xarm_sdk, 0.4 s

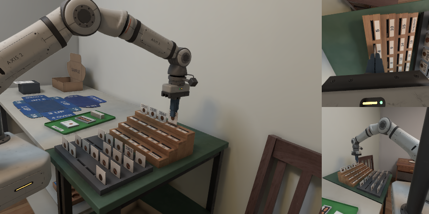R 338 617 966, 0 -1 -100, -27 -96 1, 0. Base. Camera 733 -136 1238, -50 82 -28, 84 54 8
arm.set_servo_cartesian([337.6, 617.1, 965.6, 179.4, -0.3, -15.4])
arm.set_gripper_position(2)
base.move(0.0, 0.0, 0.0)

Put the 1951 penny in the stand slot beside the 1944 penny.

arm.set_servo_cartesian([337.8, 617.6, 963.5, 179.6, -0.1, -15.2])
arm.set_gripper_position(0)
